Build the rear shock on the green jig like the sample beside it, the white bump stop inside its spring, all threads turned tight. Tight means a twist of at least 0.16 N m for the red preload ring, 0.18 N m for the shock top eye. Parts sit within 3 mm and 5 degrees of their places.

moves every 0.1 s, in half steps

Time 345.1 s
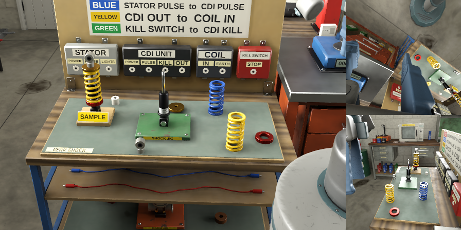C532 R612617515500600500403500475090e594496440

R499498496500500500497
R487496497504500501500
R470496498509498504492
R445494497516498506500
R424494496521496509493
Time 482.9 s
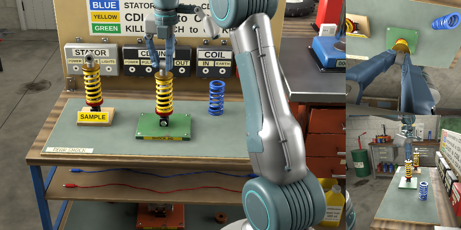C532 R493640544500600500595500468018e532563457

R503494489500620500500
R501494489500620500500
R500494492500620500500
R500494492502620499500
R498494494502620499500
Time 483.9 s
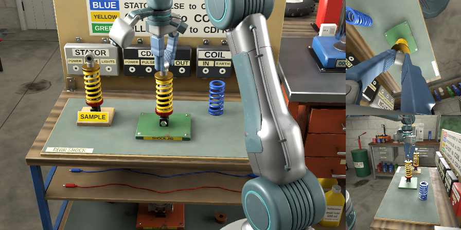C532 R489640544500600500422500438018e530564458

R503494503502622499500
R505494505502620499500
R507494504502620499500
R509494504501620498500
R511494503501622498500
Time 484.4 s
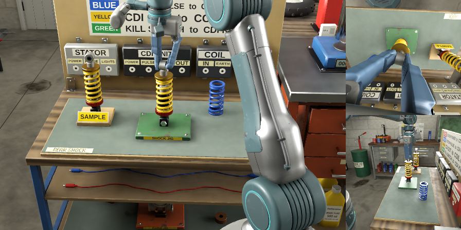C532 R489640546500600500408500540018e530565460

R513494501501622498500
R513494501501616498500
R512494499501598498500
R512494497499578498500
R509494495499558498500
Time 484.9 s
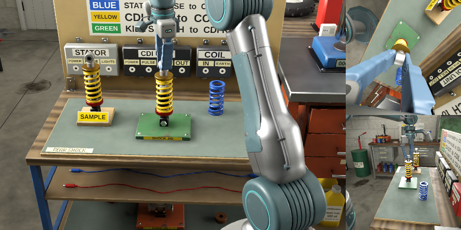C532 R491640547500600500476500597018e530565461

R509494495499544498500
R507494496499532498500
R507494496499524498500
R505494496499514498500
hold
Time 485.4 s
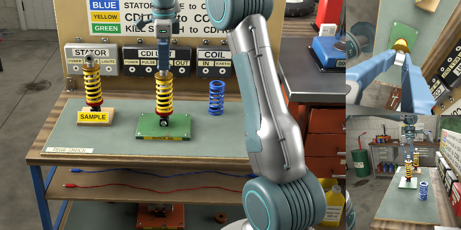C532 R492640547500600500501500600018e531565461

hold
R505494496499504498525
hold
hold
hold
hold
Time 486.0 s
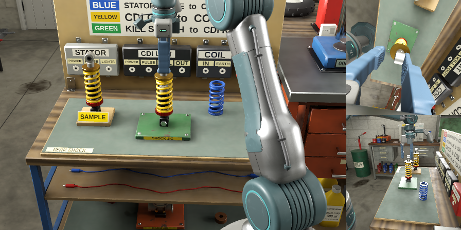C532 R492640547500600500502500600043e530565461

hold
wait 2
R501496498
R502494501
R501478504500502500500
R502458506500500500503
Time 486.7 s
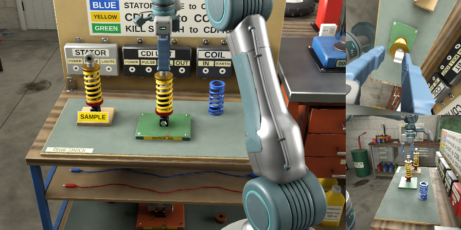C532 R492637548501600500503500600043e530566461

R505440495501480498500
R511436480503460495504
R514450469506444492500
R516470467506438490500
R516484467505436488500
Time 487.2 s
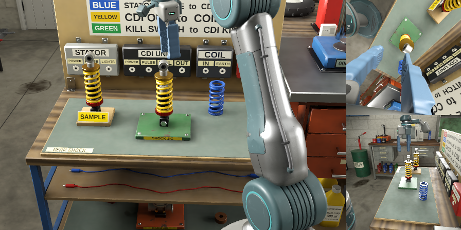C532 R495625542506600505461498592047e532562455

R514488469505436488503
R514488467506434490500
R514486467506434492500
R516486467509436493500
R516486467509436493504
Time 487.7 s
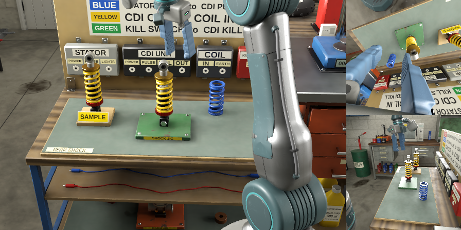C532 R498623535508598515419498558050e537556442

R514486467509434495500
R512486468510434497500
R512486468510436497500
R512486468510436499504
R512488468510436499500
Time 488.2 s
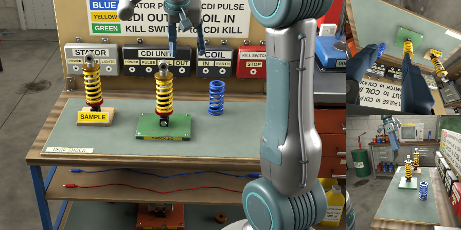C532 R501620526497596528400498496058e545551426

R512488468510438499500
R509490473508448500500
R507492479506462498500
R503494487504478499500
R502496493502490499500
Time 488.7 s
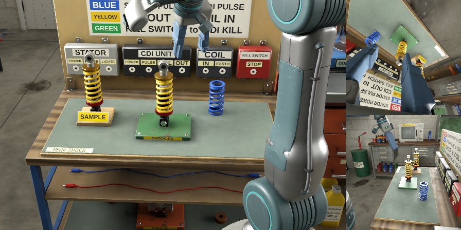C532 R502618521487594531408500460058e551550416

R501496496500496500500
hold
hold
hold
hold
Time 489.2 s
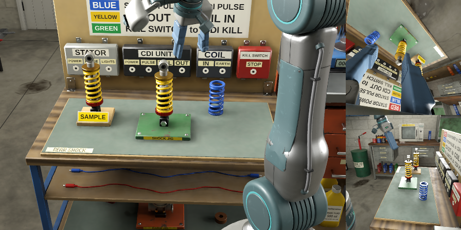C532 R502618521487594531409500459058e551550415

hold
hold
hold
hold
hold
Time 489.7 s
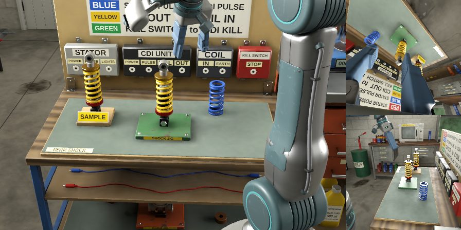C532 R502618521487594531409500459058e551550415

done
